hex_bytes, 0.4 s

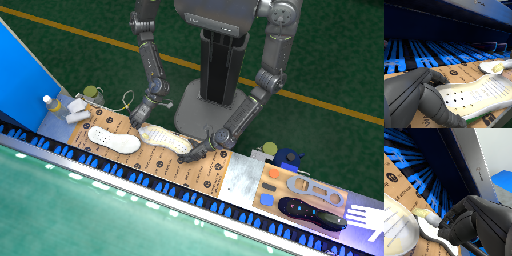R -258 1158 458, -43 89 -17, -41 -36 -84, 8, tips 14 26 104, 17 50 105, 2 45 106, -11 41 102, -23 42 92. L -59 1226 376, -66 65 39, 51 1 86, 70, tips 14 2 105, 18 -80 106, 3 -81 105, -10 -81 102, -23 -78 91. Base. Camera 1252, -2 93 36, 100 2 0

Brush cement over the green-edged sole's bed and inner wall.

8497F27C87EF7AC678FFF7F480280C80080080080481780280B7D87F8800800800800800800800800800525800800800800800800800800800800800800800800800800800800
